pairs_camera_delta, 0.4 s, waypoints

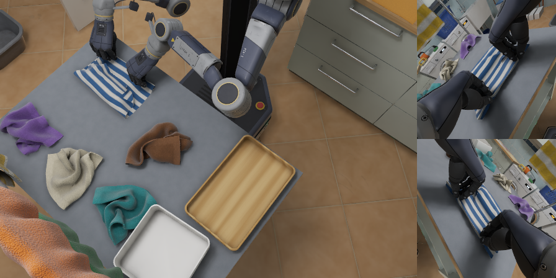R -339 -295 1277, 0 40 92, -19 90 -39, 0, tips 15 38 125, 22 50 126, 4 49 126, -13 47 122, -27 49 109. L -233 -215 1244, -2 38 92, 91 -38 18, 0, tips 16 -42 125, 21 -55 126, 4 -49 126, -13 -47 122, -28 -49 109. Base. Camera 1099, 0 -37 -93

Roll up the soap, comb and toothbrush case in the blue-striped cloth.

R: position x=-2 y=-3 z=-13 thumb thumb_x=+1 thumb_y=+14 thumb_z=-5 index index_x=-1 index_y=-7 index_z=-3 middle middle_x=+0 middle_y=-4 middle_z=-2 ring ring_x=+0 ring_y=+0 ring_z=+0 little little_x=+0 little_y=+0 little_z=+0 | L: position x=-3 y=-2 z=-13 rotation rx=+0.0 ry=+0.1 rz=+0.0 thumb thumb_x=+1 thumb_y=-14 thumb_z=-5 index index_x=-1 index_y=+8 index_z=-3 middle middle_x=+1 middle_y=+5 middle_z=-2 ring ring_x=+0 ring_y=-1 ring_z=+0 little little_x=+0 little_y=-1 little_z=+0 | base forward=+0 left=+0 turn_left=+0.0
